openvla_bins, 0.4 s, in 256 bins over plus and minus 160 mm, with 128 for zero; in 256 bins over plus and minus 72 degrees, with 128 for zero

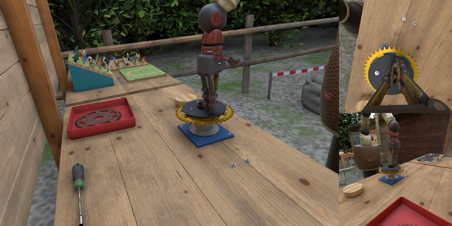R 143 -23 768, 7 91 42, -71 34 -62, 7. Base. Camera 435, -8 -91 -41

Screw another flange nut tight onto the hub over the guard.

128 128 127 132 180 152 36 128 128 128
